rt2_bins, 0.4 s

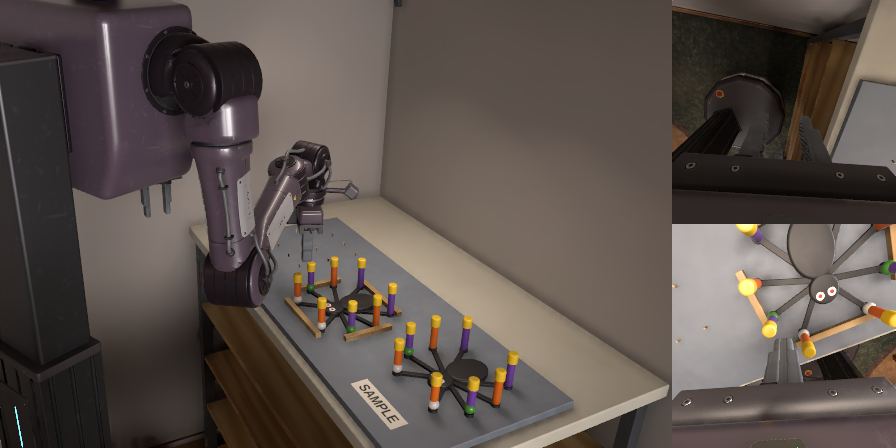R 409 -133 115, 0 0 -100, -71 -71 0, 0. L 334 241 136, 0 0 -100, 93 -36 0, 34. Base. Camera -591 -898 745, 75 52 -40, 59 -81 4

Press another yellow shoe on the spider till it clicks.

0 102 123 118 128 128 128 254 127 128 128 128 128 128 175 128 128 128
